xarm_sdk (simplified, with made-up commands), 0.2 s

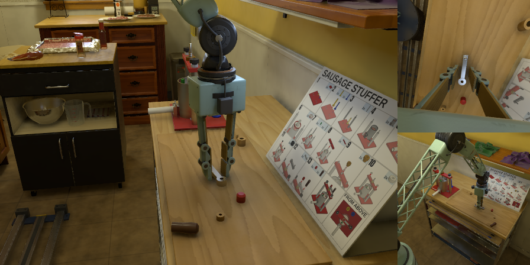R 832 -138 905, 1 -3 -100, 98 18 0, 35. Base. Camera 656 -946 1378, 14 90 -41, 99 -16 -1
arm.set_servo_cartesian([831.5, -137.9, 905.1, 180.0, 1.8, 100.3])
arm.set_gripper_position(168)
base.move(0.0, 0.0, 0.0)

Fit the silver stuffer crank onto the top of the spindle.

arm.set_servo_cartesian([830.9, -138.2, 904.2, 179.8, 1.8, 100.3])
arm.set_gripper_position(7)
base.move(0.1, 0.0, 0.0)
